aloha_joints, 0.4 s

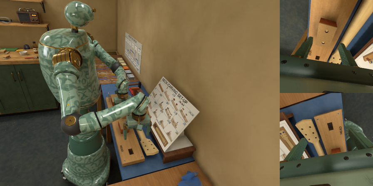R joints 17 58 -12 107 109 -131 -32, 378 -425 1059, 0 0 -100, -98 -18 0, 110. L joints 54 -12 -83 80 80 -103 44, 316 -181 1002, 5 -19 -98, 97 25 0, 68. Torso joints 490. Base. Camera 285 -990 1656, 13 85 -51, 99 -11 8
[0.942, -0.217, -1.448, 1.390, 1.404, -1.799, 0.763, 0.62, 0.301, 1.007, -0.209, 1.864, 1.896, -2.284, -0.550, 1.00, 0.490, 0.000, 0.000, 0.000]

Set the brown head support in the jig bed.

[1.101, 0.073, -1.418, 1.848, 1.707, -2.039, 1.217, 0.62, 0.301, 1.007, -0.209, 1.864, 1.896, -2.284, -0.550, 1.00, 0.490, 0.000, 0.000, 0.000]
